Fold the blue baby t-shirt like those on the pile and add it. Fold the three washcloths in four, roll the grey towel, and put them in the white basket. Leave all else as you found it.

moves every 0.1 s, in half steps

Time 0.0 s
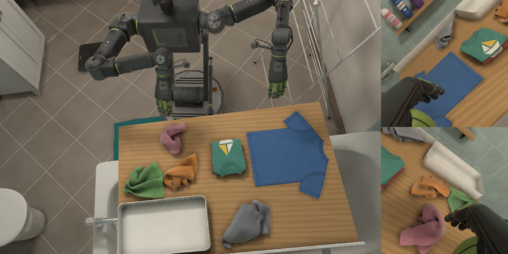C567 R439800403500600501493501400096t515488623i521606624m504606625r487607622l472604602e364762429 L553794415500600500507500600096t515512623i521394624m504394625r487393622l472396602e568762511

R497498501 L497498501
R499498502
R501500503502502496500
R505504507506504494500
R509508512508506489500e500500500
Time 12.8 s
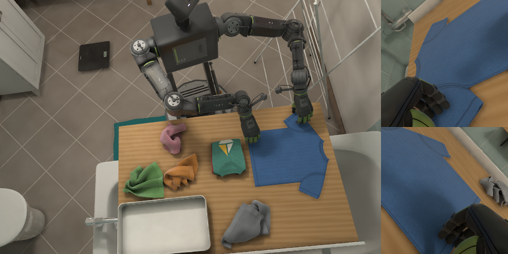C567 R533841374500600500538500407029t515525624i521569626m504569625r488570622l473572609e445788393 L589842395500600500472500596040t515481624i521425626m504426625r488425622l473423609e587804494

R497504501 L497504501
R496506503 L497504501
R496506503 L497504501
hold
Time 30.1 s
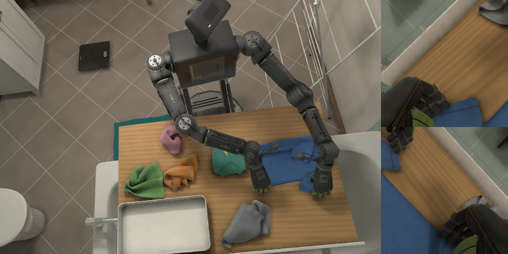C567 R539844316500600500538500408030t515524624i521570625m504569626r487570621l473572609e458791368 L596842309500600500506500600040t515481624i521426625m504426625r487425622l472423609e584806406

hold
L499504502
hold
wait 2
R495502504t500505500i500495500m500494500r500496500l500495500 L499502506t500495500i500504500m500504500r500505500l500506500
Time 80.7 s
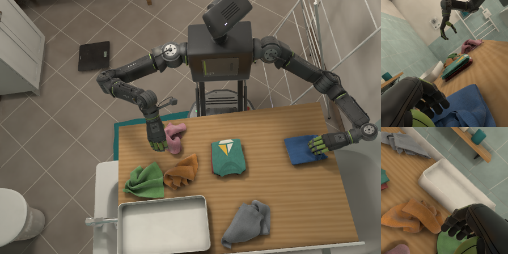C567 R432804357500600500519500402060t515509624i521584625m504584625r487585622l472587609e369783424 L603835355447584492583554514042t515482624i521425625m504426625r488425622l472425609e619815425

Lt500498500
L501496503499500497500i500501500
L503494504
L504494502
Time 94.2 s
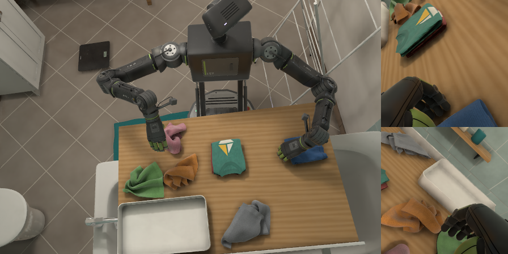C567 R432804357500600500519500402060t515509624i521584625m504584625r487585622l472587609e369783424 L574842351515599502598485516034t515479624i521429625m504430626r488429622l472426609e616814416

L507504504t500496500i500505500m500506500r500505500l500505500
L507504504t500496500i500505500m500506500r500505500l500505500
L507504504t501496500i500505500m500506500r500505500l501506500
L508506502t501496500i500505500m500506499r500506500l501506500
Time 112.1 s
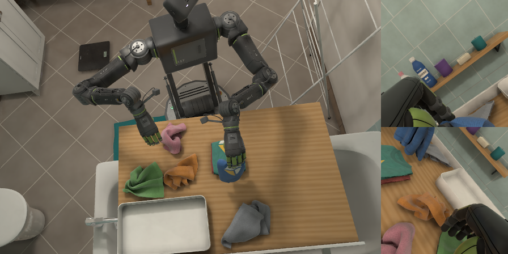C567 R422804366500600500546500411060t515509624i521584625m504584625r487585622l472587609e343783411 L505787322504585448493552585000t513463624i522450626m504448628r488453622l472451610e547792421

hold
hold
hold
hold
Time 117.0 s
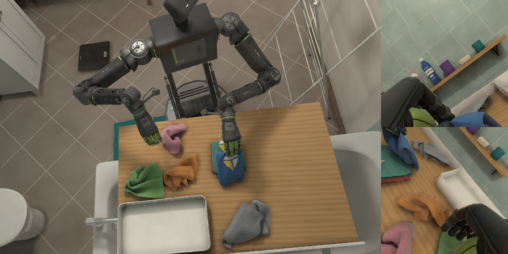C567 R422804366500600500546500411060t515509624i521584625m504584625r487585622l472587609e343783411 L504808340506571430494570571000t513463624i522450626m504448628r488453622l472451610e556817437

L503472481502502501500e500472484
L505468478502502501500
L503468477503504499500
L503466477504502500500
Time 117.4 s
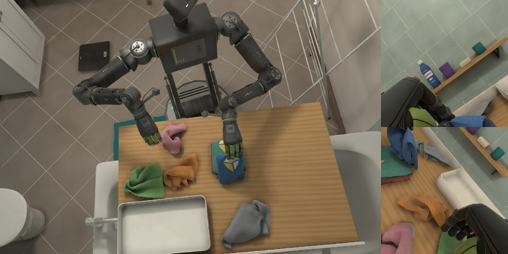C567 R422804366500600500546500411060t515509624i521584625m504584625r487585622l472587609e343783411 L504803336505572431495569572000t513463624i522450626m504448628r488453622l472451610e556811433

L502466479504502502500
L502466479502502501500
L505468478503502499500
L503470477503504499500
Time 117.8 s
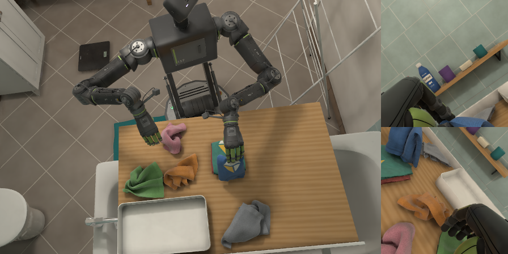C567 R422804366500600500546500411060t515509624i521584625m504584625r487585622l472587609e343783411 L505796330503575433496567574000t513463624i522450626m504448628r488453622l472451610e554806429

L504472475502504501500
L505476473502504501500
L504482471502504501500
L504486468502504501500
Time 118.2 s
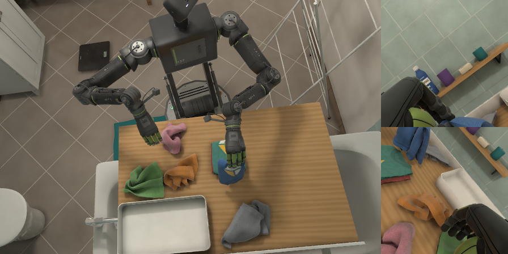C567 R422804366500600500546500411060t515509624i521584625m504584625r487585622l472587609e343783411 L505791323501576435499565576000t513463624i522450626m504448628r488453622l472451610e552801426

L505490466503504499500
L505490466501504498500
L504492468500504500500
L504492471502504501500
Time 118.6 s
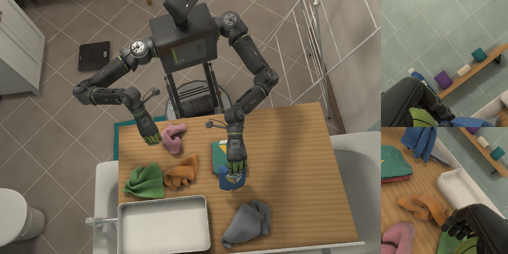C567 R422804366500600500546500411060t515509624i521584625m504584625r487585622l472587609e343783411 L506790316500577436501564577000t513463624i522450626m504448628r488453622l472451610e548797422

L504494472502504501500
L503500477e490480490
L503504481500502500500e490488493
L506506485
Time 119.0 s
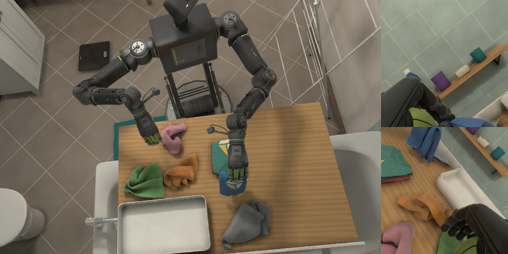C567 R422805366500600500546500411060t515509624i521584625m504584625r487585622l472587609e343783411 L506790309498578437503563578000t513463624i522450626m504448628r488453622l472451610e546793420

L504508488
L502510492
L501510494
L501508498
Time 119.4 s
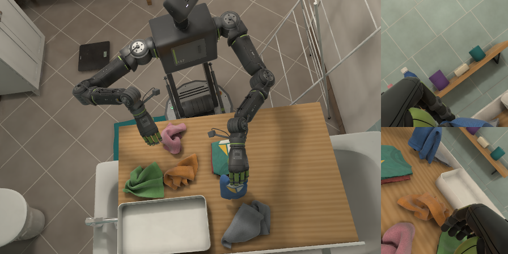C567 R422804366500600500546500411060t515509624i521584625m504584625r487585622l472587609e343783411 L507792306497578437503563578000t513463624i522450626m504448628r488453622l472451610e544794419

L502510501
L502510505497500501500
L502510508
L501510510
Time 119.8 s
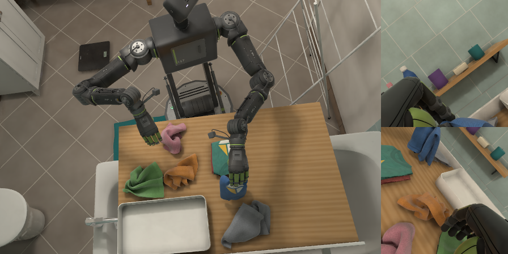C567 R422804366500600500546500411060t515509624i521584625m504584625r487585622l472587609e343783411 L507795306497577436503564577000t513463624i522450626m504448628r488453622l472451610e544796420

L500508509498500499500
L500510509
L500510509
hold
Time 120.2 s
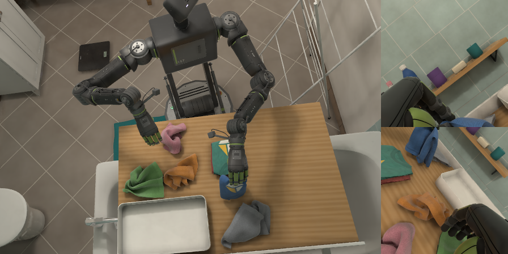C567 R422804366500600500547500411060t515509624i521584625m504584625r487585622l472587609e343783411 L506798308498577436503564577000t513463624i522450626m504448628r488453622l472451610e545799421

L503498504
hold
hold
hold
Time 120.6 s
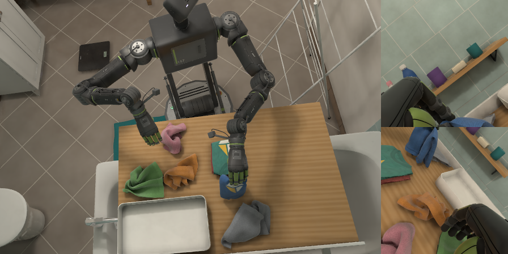C567 R422804366500600500546500411060t515509624i521584625m504584625r487585622l472587609e343783411 L507798308498577436503564577000t513463624i522450626m504448628r488453622l472451610e545799421

hold
hold
hold
hold
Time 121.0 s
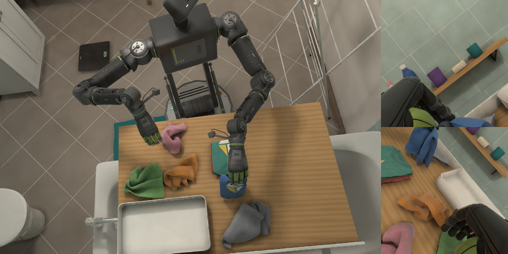C567 R422804366500600500546500411060t515509624i521584625m504584625r487585622l472587609e343783411 L507798308498577436503564577000t513463624i522450626m504448628r488453622l472451610e545799421

hold
hold
hold
hold
hold
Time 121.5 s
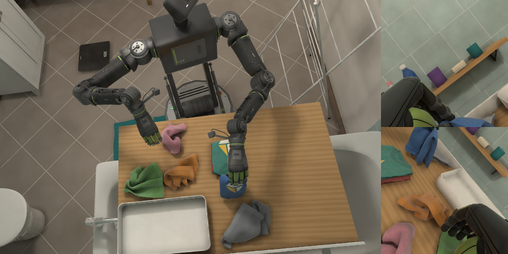C567 R422804366500600500546500411060t515509624i521584625m504584625r487585622l472587609e343783411 L507798308498577436503564577000t513463624i522450626m504448628r488453622l472451610e545799421

hold
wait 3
L501504510497500501500
L500510516
L501512519
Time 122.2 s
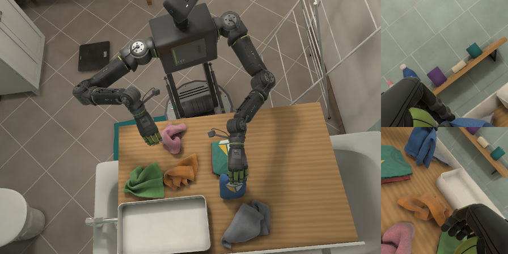C567 R422804366500600500546500411060t515509624i521584625m504584625r487585622l472587609e343783411 L506799309498576435503565576000t513463624i522450626m504448628r488453622l472451610e546801422

L501508519497500501500
L498510520
L500508521
L502506522497500501500
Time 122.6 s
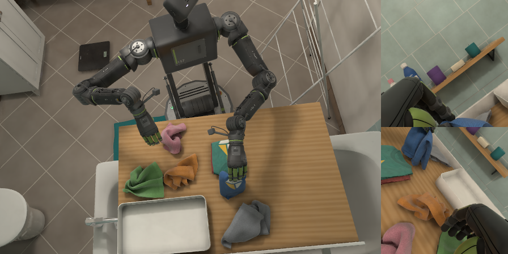C567 R422804366500600500547500411060t515509624i521584625m504584625r487585622l472587609e343783411 L506802313497575434503566575000t513463624i522450626m504448628r488453622l472451610e548805425

L501504523
L499502527497500501500
L499500527
L499500527498500499500e514506512
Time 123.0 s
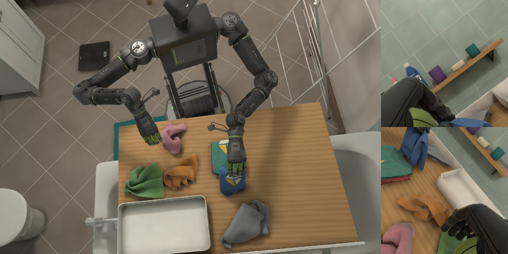C567 R422804366500600500546500411060t515509624i521584625m504584625r487585622l472587609e343783411 L506803318497574433502567574000t513463624i522450626m504448628r488453622l472451610e551808427

L499502527e514506512
L501502528497500501500e511512513
L498500529e511512513
L499500527497500501500
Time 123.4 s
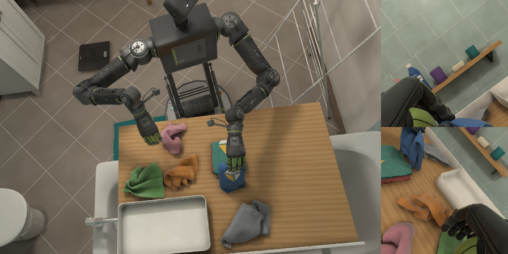C567 R422804366500600500546500411060t515509624i521584625m504584625r487585622l472587609e343783411 L505804323497573432503568573000t513463624i522450626m504448628r488453622l472451610e554810430

L499504527
L499502527
L500502525497500501500
L500506525497498501500
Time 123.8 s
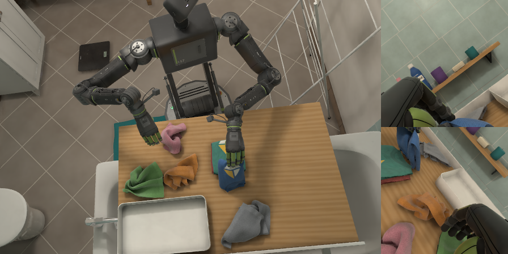C567 R422804366500600500546500411060t515509624i521584625m504584625r487585622l472587609e343783411 L505805329497572431502569572000t513463624i522450626m504448628r488453622l472451610e556813433

L500506525
L500504525498500499500
L500504525496498500500
L500506525
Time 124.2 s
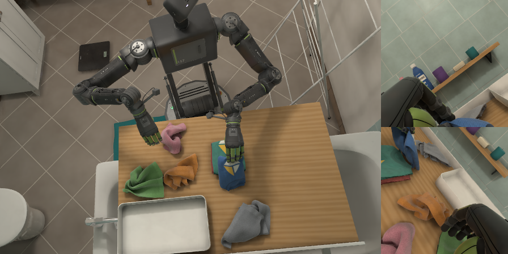C567 R422804366500600500546500411060t515509624i521584625m504584625r487585622l472587609e343783411 L505807334498571429502571571000t513463624i522450626m504448628r488453622l472451610e557816436

L498506524
L498506524498500499500
L500508525
L500508525497498501500e508510515
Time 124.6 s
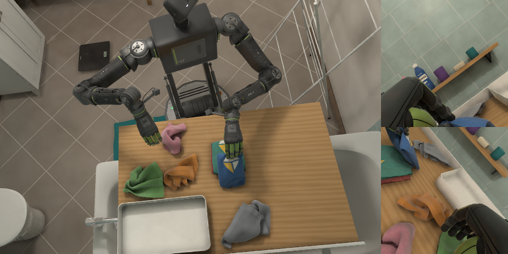C567 R422804366500600500546500411060t515509624i521584625m504584625r487585622l472587609e343783411 L504809339499570428502572570000t513463624i522450626m504448628r488453622l472451610e558819440

L499510527
L500512525497498501500
L500512525
L500512525497500501500
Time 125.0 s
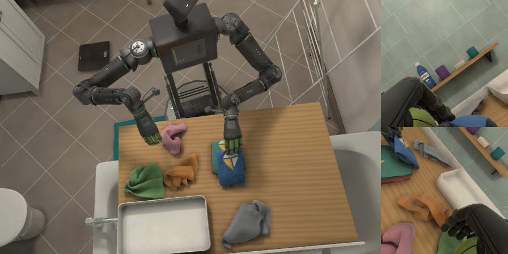C567 R422804366500600500546500411060t515509624i521584625m504584625r487585622l472587609e343783411 L504811343499569427500573569000t513463624i522450626m504448628r488453622l472451610e559822443

L500512525496498500500
L498512524
L498512524
L500506516498500499500
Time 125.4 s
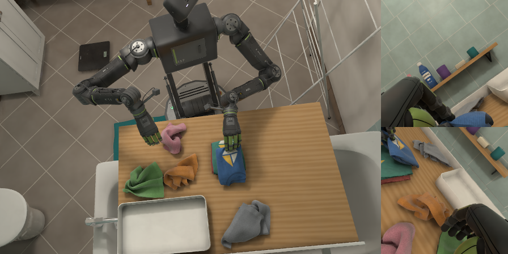C567 R422804366500600500546500411060t515509624i521584625m504584625r487585622l472587609e343783411 L503815349500567426500574567000t513463624i522450626m504448628r488453622l472451610e559826447

hold
L501498503
hold
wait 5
L501502507
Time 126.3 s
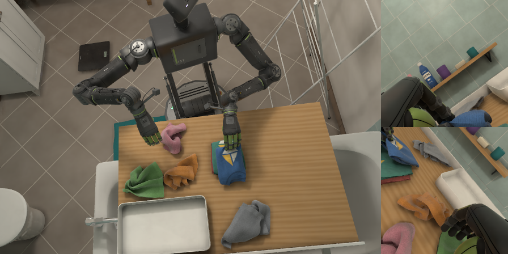C567 R422804366500600500546500411060t515509624i521584625m504584625r487585622l472587609e343783411 L503815349500567425500575567000t513463624i522450626m504448628r488453622l472451610e559827448

L501508514
L501512519
L499510518
L500510516
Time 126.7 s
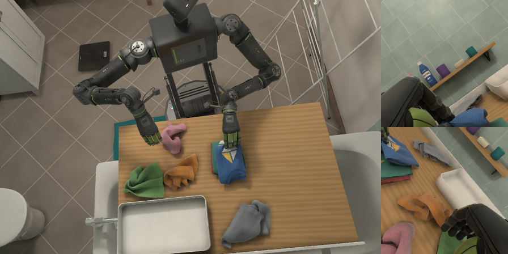C567 R422804366500600500546500411060t515509624i521584625m504584625r487585622l472587609e343783411 L503818352500567425500575567000t513463624i522450626m504448628r488453622l472451610e560828450

L500510516e506504510
L500510516e506502510
L500510516
L499510518
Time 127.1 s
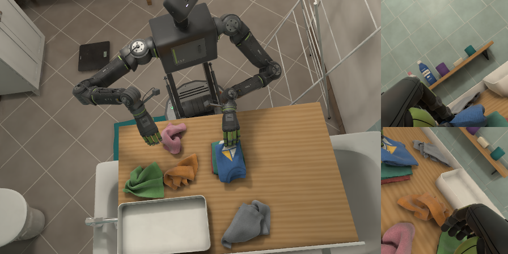C567 R422804366500600500546500411060t515509624i521584625m504584625r487585622l472587609e343783411 L503820355500567425500575567000t513463624i522450626m504448628r488453622l472451610e561829453

L499512518
L500512516
L500514516502500501500
L500514516
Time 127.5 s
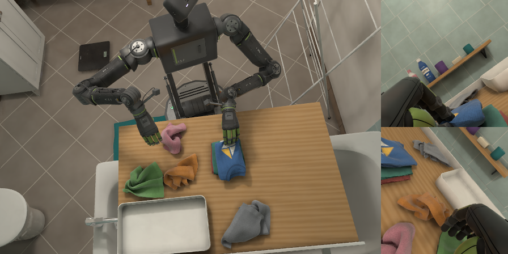C567 R422804366500600500546500411060t515509624i521584625m504584625r487585622l472587609e343783411 L502824358500567426500574567000t513463624i522450626m504448628r488453622l472451610e561831456

L500514516
L499516515
L499516515502500501500
L500516516
